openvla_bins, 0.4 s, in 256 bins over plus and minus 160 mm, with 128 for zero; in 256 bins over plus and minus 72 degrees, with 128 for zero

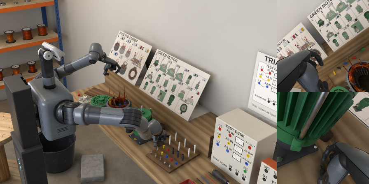R 119 315 2111, 0 88 47, 44 -42 79, 8, tips 17 29 107, 25 63 109, 6 43 75, -13 40 66. L -176 -118 2303, -1 88 48, -79 29 -54, 28, tips 17 -16 108, 27 -78 109, 6 -44 75, -13 -40 66. Base. Camera 1292, 0 -88 -48

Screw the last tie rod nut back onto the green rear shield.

128 131 131 128 128 128 22 129 129 128 128 129 128 128 128 128 128 128 128 128 128 128 128 128 128 76 128 128 128 128 128 128 128 128 128 128 128 128 128 128 128
